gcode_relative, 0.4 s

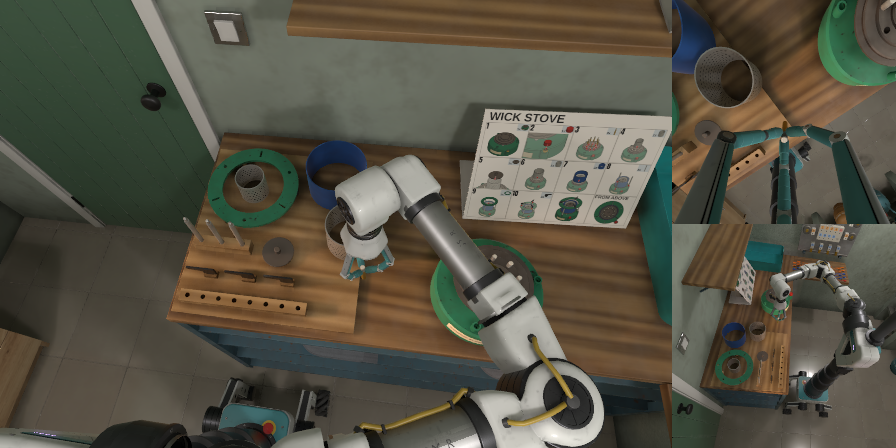R 426 -308 1047, 0 0 -100, -91 -41 0, 6, tips 0 -9 199, 9 5 199, -8 5 200. Base. Camera 109 -331 1893, 44 10 -89, 14 -99 -4

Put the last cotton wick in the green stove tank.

G91 G1 X14.0 Y-93.4 Z6.0 A0.0 B-0.3 C3.0 S0.0
